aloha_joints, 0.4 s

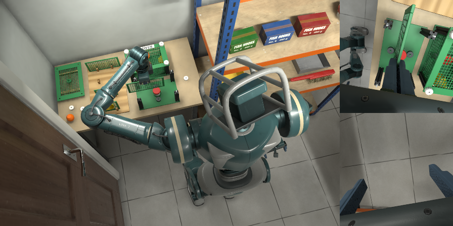R joints 22 34 -124 58 -131 32 -109, 56 -375 435, -29 -25 -92, -7 97 -24, 110. L joints 98 64 -91 113 95 -95 -42, 412 287 1009, 0 1 -100, 100 -3 0, 3. Torso joints 394. Base. Camera -281 261 2205, 39 -4 -92, -22 -97 -5
[1.714, 1.116, -1.584, 1.978, 1.662, -1.661, -0.733, 0.02, 0.392, 0.598, -2.159, 1.004, -2.295, 0.565, -1.908, 1.00, 0.394, 0.000, 0.000, 0.000]

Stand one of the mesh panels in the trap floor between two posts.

[1.676, 1.080, -1.580, 2.134, 1.655, -1.623, -0.535, 0.00, 0.393, 0.599, -2.159, 1.005, -2.295, 0.566, -1.908, 1.00, 0.394, 0.000, 0.000, 0.000]
